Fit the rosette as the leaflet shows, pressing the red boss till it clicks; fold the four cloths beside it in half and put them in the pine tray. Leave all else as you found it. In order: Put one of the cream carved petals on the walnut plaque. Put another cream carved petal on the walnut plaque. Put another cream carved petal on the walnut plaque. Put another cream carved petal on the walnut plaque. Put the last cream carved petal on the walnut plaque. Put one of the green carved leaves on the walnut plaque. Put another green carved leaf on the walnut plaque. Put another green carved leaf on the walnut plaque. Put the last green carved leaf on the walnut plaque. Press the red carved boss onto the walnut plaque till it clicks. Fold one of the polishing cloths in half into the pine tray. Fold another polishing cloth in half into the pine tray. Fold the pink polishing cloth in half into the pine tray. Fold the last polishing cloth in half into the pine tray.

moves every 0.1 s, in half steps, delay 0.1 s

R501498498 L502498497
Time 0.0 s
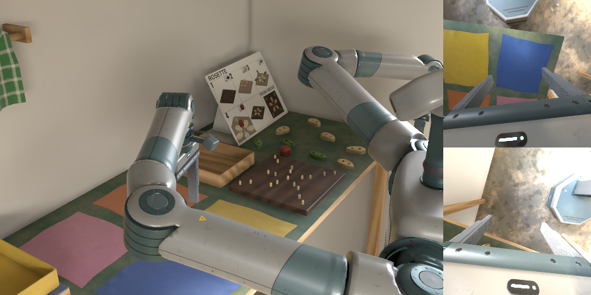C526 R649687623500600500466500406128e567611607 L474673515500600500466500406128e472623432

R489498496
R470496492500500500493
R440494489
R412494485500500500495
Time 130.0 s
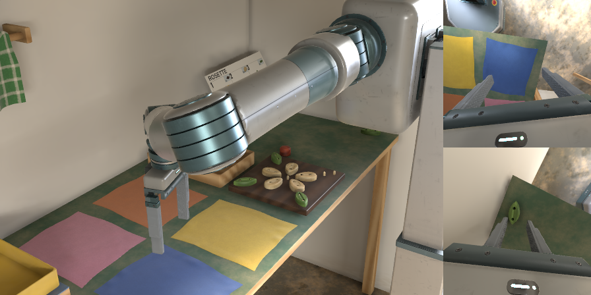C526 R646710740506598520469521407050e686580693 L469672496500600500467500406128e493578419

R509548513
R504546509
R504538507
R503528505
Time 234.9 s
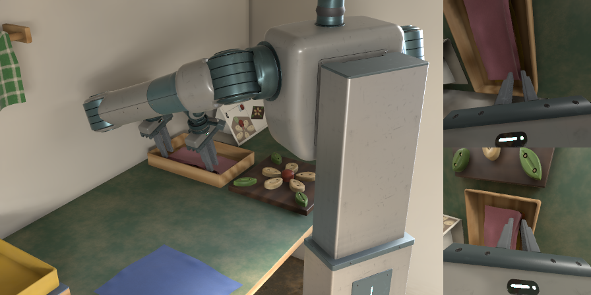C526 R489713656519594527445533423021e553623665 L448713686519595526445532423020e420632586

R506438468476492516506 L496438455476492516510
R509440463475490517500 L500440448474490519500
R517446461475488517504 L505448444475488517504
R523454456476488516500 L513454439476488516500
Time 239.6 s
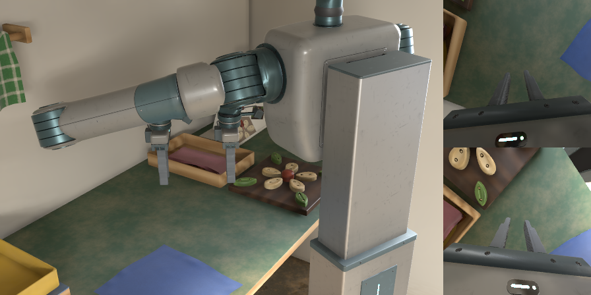C526 R503696602500600500504500400036e551622673 L453696600500600500504500400036e404621534

B500500570
B500500575
B500500580
B500500583
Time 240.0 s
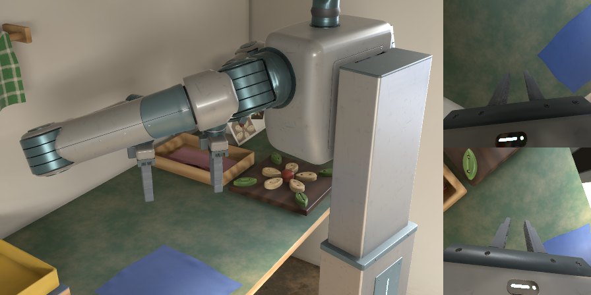C526 R492696587500600500524500403036e526622667 L444696575500600500524500403036e409621502

B500500585
B500500585
B500500584
B500500582
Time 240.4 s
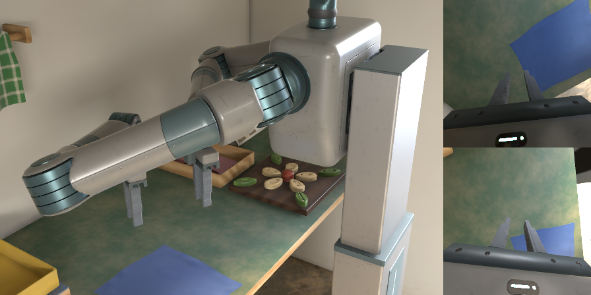C526 R484696567500600500547500412036e497622653 L439696544500600500547500412036e423621465

B500500579
B500500575
B500500569
B500500562
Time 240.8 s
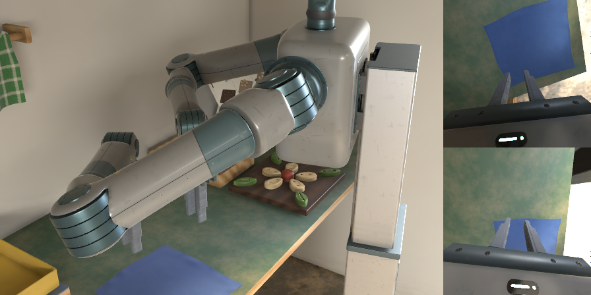C526 R480696548500600500566500425036e474622634 L442696515500600500566500425036e445621434

B500500554
R502498502 L502498502 B500500545
B500500536
B500500526
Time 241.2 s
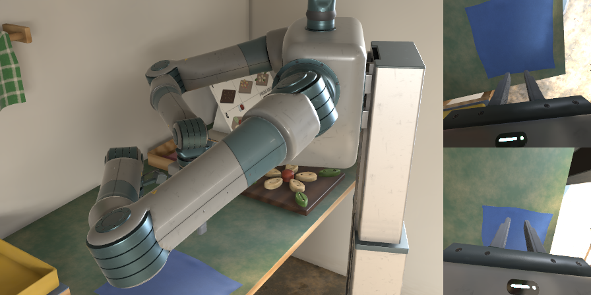C526 R480696534500600500576500435036e460621618 L448696496500600500576500435036e464621415

B500500517
hold
hold
hold
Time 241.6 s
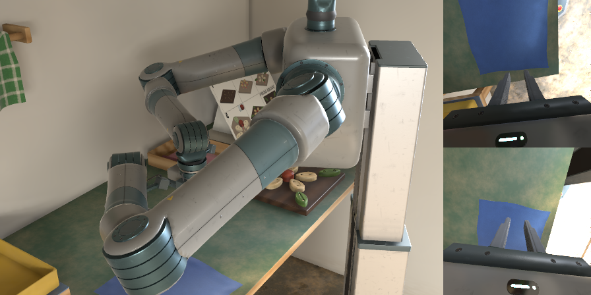C526 R481696531500600500579500438036e456621611 L450696491500600500579500438036e471621410

hold
hold
R502500502 L502500502
R502514504 L500514504
R502532506500502500500 L498532508500502500500
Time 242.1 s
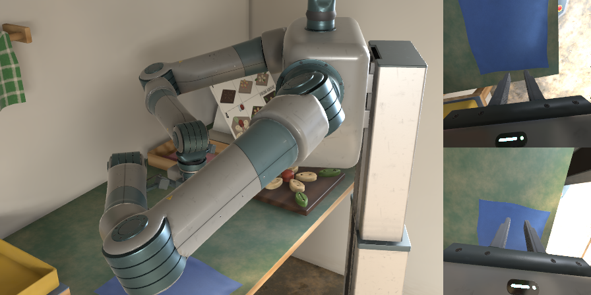C526 R481696531500600500579500438036e456621612 L450696492500600500579500438036e471621410

R502558508500504500500 L496558510500504500500
R500578510 L494578514
R500592512500506500500 L494592516500506500500
R500592512 L492592516
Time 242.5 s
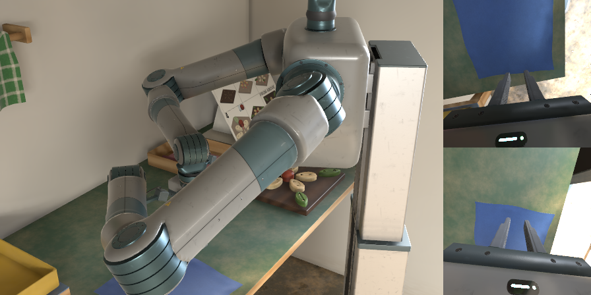C526 R481705532500600500578500437036e458627613 L449705493500600500578500437036e470625412

R500580510498504500500 L494578514500504502500
R500562508498504502500 L496562512500504502500
R500544504 L498544506
R504534504 L500534504
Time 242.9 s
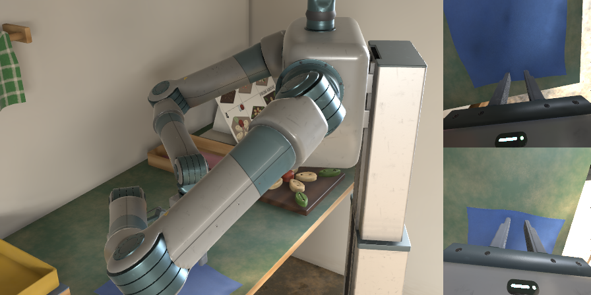C526 R480720533500600500576500435036e462636615 L447720495500600500576500435036e470633416

R502524502 L502524502
R502518502500500500500 L502518502
R502512500 L502510502
L502506502
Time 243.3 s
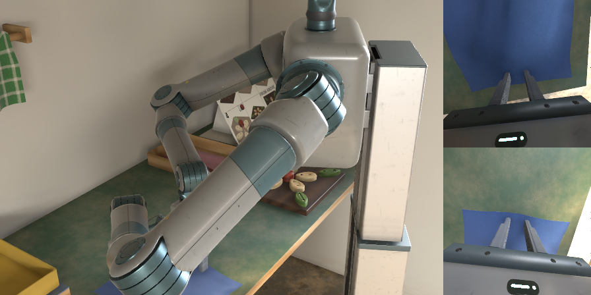C526 R480725534500600500575500434036e463639615 L447725496500600500576500434036e470635417

R502504502
hold
hold
R502504502500500500493 L502504500500500500493
hold
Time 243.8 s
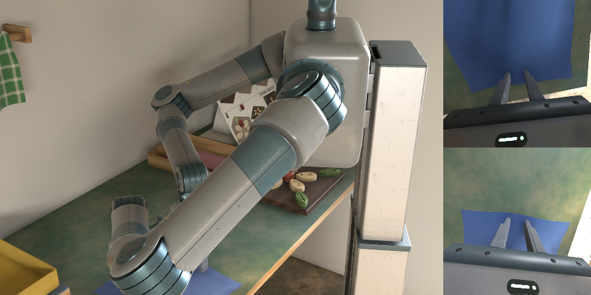C526 R480725534500600500576500434036e463640615 L447725496500600500576500434036e470635417

hold
hold
R502502502500500500493 L502502502500500500493
hold
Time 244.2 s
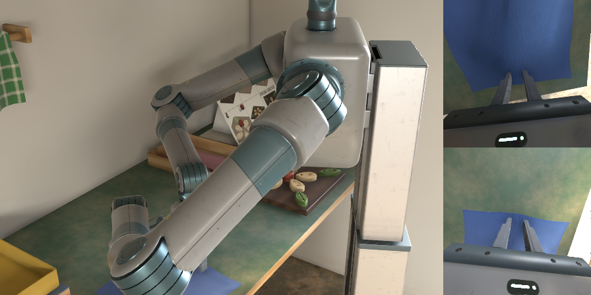C526 R480725534500600500576500434030e463640615 L447725495500600500575500434030e470635417

hold
hold
R502502502500500500493 L502502502500500500493
hold
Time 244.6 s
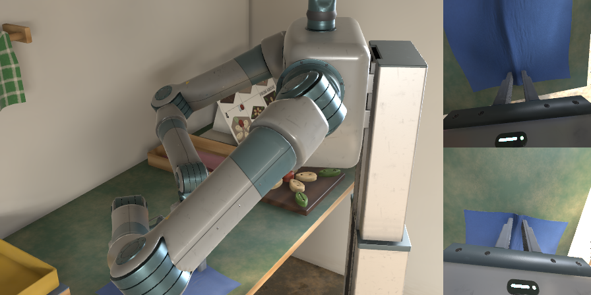C526 R480725534500600500575500434017e463640615 L447725496500600500575500434017e470636417

hold
hold
R502502502500500500494 L502502500500500500494
hold
L502502500
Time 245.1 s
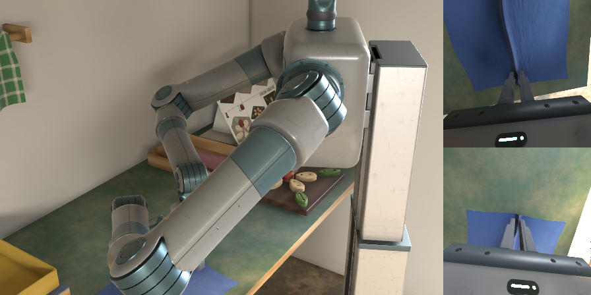C526 R480725534500600500575500434012e463640615 L447725496499600500575500434012e470636417

hold
R502502502500500502494 L502502500500500500494
R502502502500500502494 L502502500500500500494
L502502500500500500495
hold
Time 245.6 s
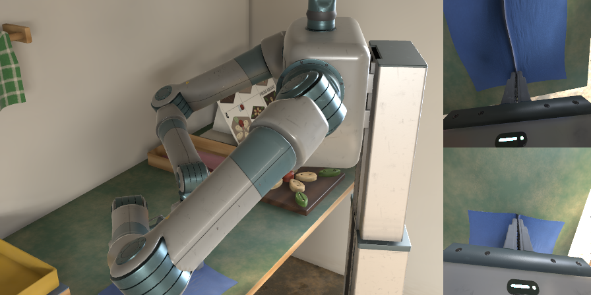C526 R480725534500600500575500434003e463640615 L447725496499600500575500434003e470636417

hold
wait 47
R502484502e492484500 L502484500
R502462502 L502462500
R502428500500500500495 L502428502
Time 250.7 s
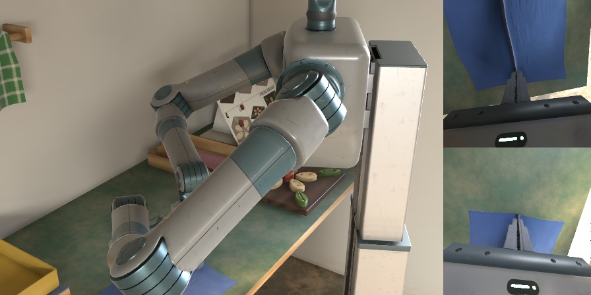C526 R480724534500600500575500434003e463639615 L447724495499600500575500434002e470635417

R504404500 L502404502e486450488
R504390502 L504388502
R502386504 L502384502
R498388506 L496386506
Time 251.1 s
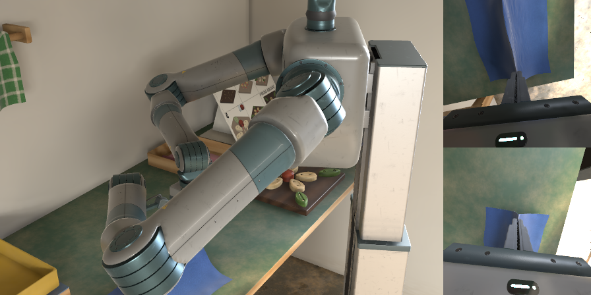C526 R480708534499600500575500434003e460631615 L447708496499600500575501434002e469628415

R494388508500502498500 L490388512500502498500
R492390512500506498500 L482390520500506498500
R486394518500508500500 L478394526500508498500
R476412530500510500500e490432534 L462410542500510500500
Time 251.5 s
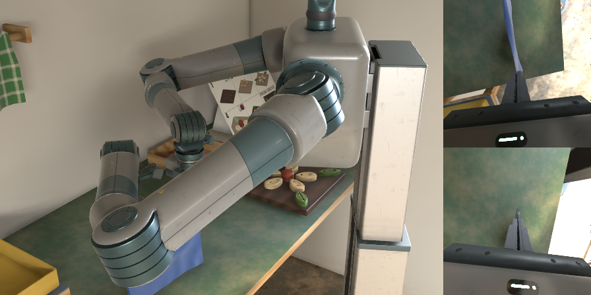C526 R479689535500600500574500433003e456619616 L445689497500600500574500433002e466620415

R464430542500514500500e496440550 L448428556500514500500
R456442550500516500500e502450560 L436442570498516500500
R452450554500518500500e508464562 L430450576498518500500
R450464554502518500500 L428464580500518502500
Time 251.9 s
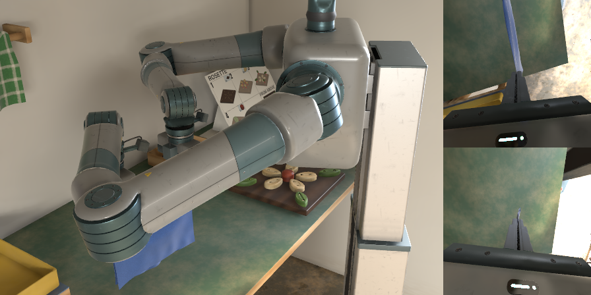C526 R472677541500600500569500427003e455609623 L436677507501600500569500427002e457615423

R450482554500520500500 L428480580500520502500
R450492554500520500500 L428492582500520502500
R448496556500520500500 L426496582500520502500
R446498556500520500500 L424496586500520502500
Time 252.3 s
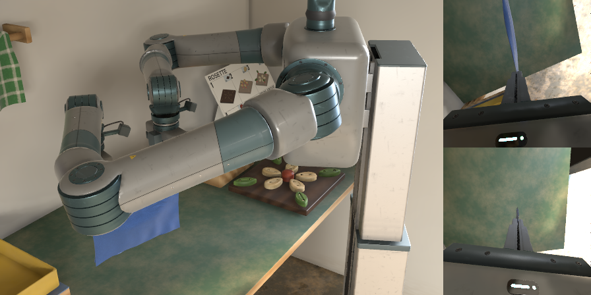C526 R465674549500600500561500421003e458606634 L425674518501600500561499421002e448612437

R446498556500522500500 L424496586502522502500
R446498554500522502500 L426496586500522502500
R446496554500522502500 L428496586500522504500
R444496554502520502500 L428496586500520504500
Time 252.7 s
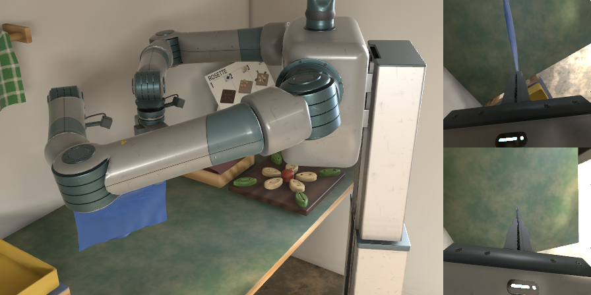C526 R454674560500600500549500413003e461605643 L410674535501600500549499413002e441612453

R446496552502520500500 L430496582500520504500
R454498544500518500500 L440498570502518502500
R464498534500514500500 L454498556502514502500
R480498520500508502500 L474498532
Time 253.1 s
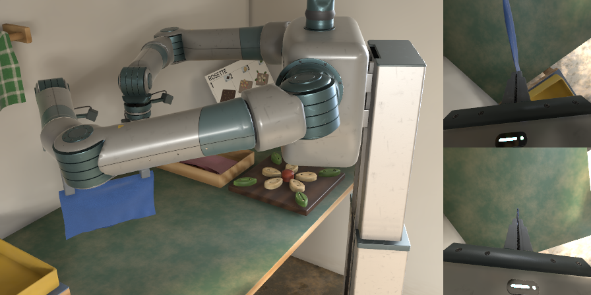C526 R445673568500600500539500408003e464604650 L398674548501600500539500408002e437610470

R492498508 L490496514500504502500
hold
hold
hold
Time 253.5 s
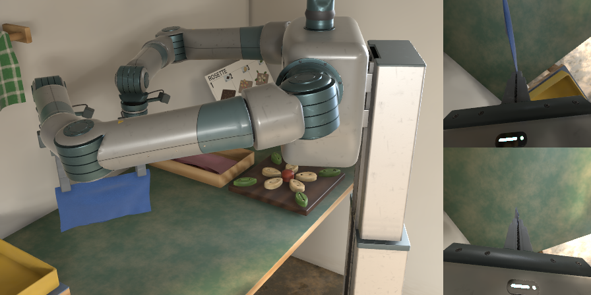C526 R443673570500600500537500407003e464604652 L396673551500600500537500407002e436609476

hold
hold
hold
R502498498 L502500498
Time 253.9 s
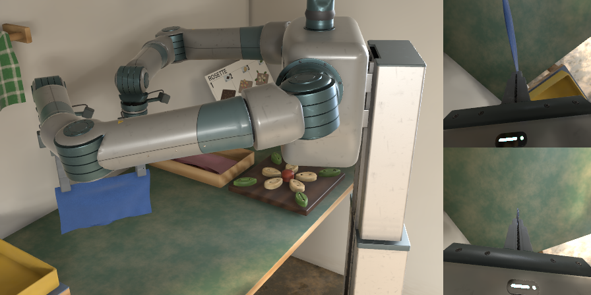C526 R443674570500600500537500407003e464604652 L396673551500600500537500407002e436609476

R502498496
hold
L502498498
hold
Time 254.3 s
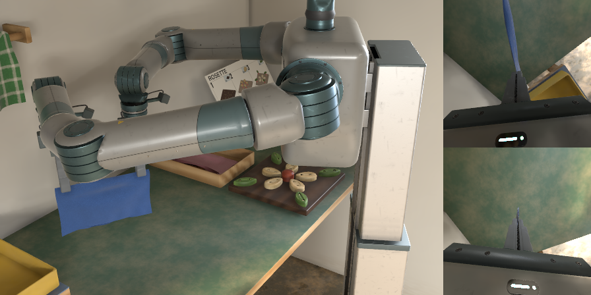C526 R443674569500600500537500407003e464604651 L396674551500600500537500407002e436609476

hold
hold
hold
hold
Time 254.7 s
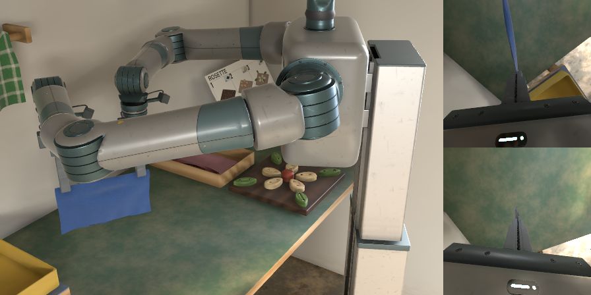C526 R443674569500600500537500407003e464604651 L396674551500600500537500407002e436609475

hold
hold
B500500499
B500500493
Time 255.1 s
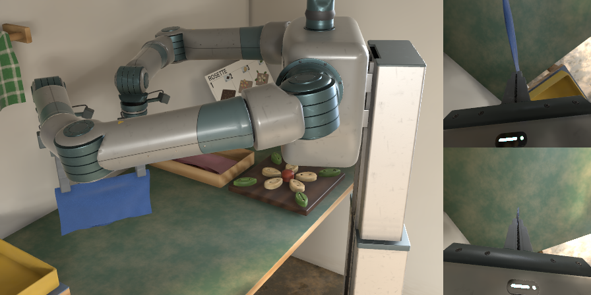C526 R443674569500600500537500407003e464604651 L396674551500600500537500407002e436609475

B500500483
B500500473
B500500463
B500500454
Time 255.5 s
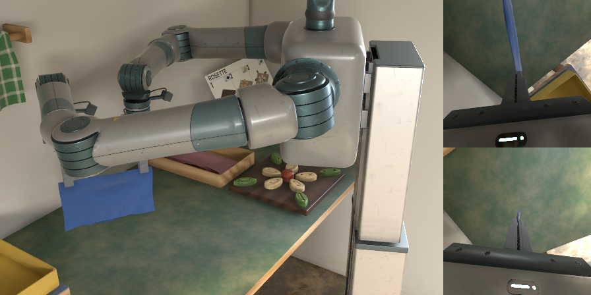C526 R444674574500600500533500406003e469604656 L396674558500600500533500406002e433609481

R504498502 B500500445
B500500437
B500500431
B500500425
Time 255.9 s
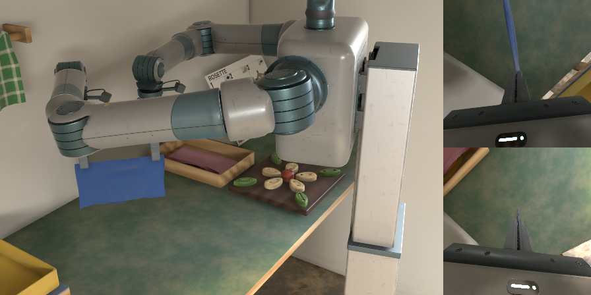C526 R452674596500600500516500401003e487604669 L402674588500600500516500401002e426609502

B500500421
B500500418
B500500416
B500500415
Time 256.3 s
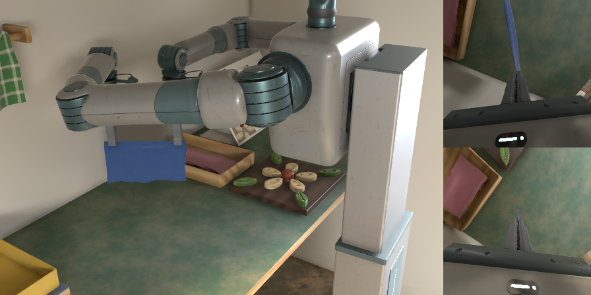C526 R465674618500600500496500400003e518604684 L414674620500600500496500400002e420609535

B500500416
B500500418
B500500421
B500500426
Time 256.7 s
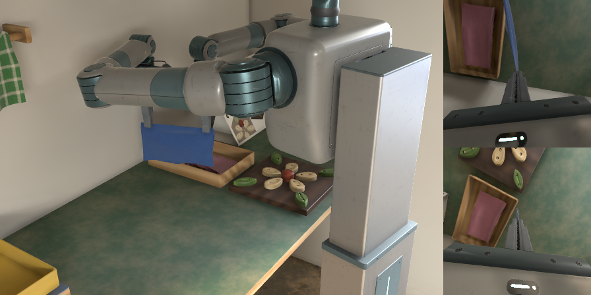C526 R489674643500600500470500405003e554604692 L441674659500600500469500405002e423609571

B500500432
B500500439
B500500446
B500500455
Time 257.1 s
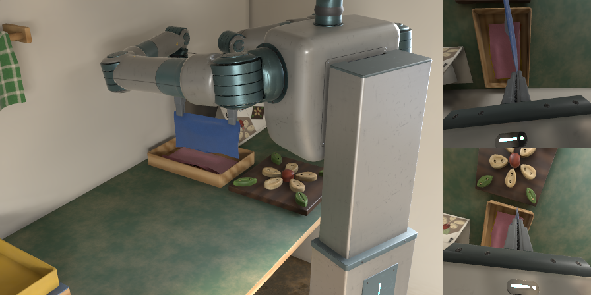C526 R510674656500600500452500412003e584604692 L466674681500600500452500412002e432609599

B500500464
B500500475
B500500485
hold
